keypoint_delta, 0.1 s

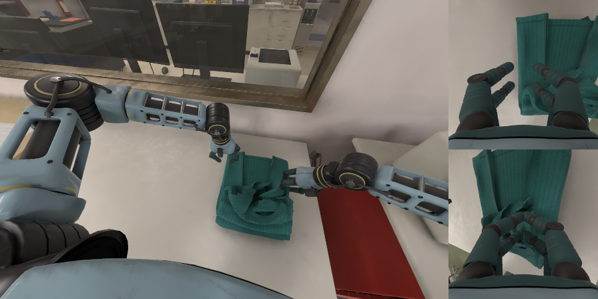R 219 488 251, -37 87 32, 88 44 -18, 0, tips 19 -3 131, 19 5 132, -19 7 130, -19 -10 130. L 6 469 356, 11 98 19, 98 -7 -19, 29, tips 19 23 131, 19 -22 132, -19 -23 131, -19 23 131. Base. Head 15 50. Camera 660, 0 77 64, 100 0 0

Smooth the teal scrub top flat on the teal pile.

R500500500500500501500500501t500532475i500454454m500458462r500543463 L495491466499502497490500498t500500500i500500500m500500500r500500500 B500500500 E499500
